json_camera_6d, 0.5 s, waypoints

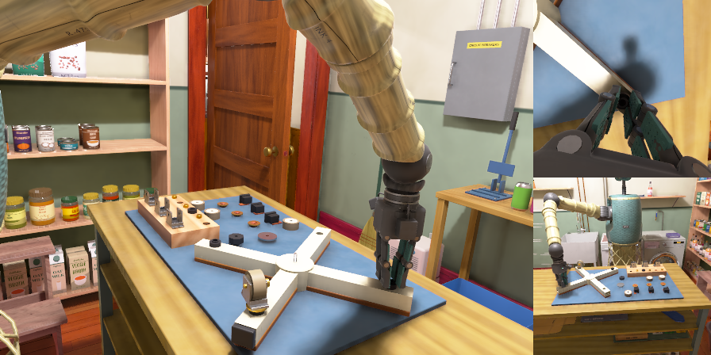R 246 191 777, -5 97 24, 100 3 6, 18. Base. Camera 449, 5 -97 -25
{"arm": {"position": [0.246, 0.191, 0.777], "rotation": [-0.049, -0.243, 0.969, 0.998, 0.033, 0.059], "gripper": 0.018}, "base": [0.000, 0.000, 0.000]}

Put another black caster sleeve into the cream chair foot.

{"arm": {"position": [0.233, 0.170, 0.783], "rotation": [-0.049, -0.247, 0.968, 0.997, 0.041, 0.061], "gripper": 0.024}, "base": [0.000, 0.000, 0.001]}
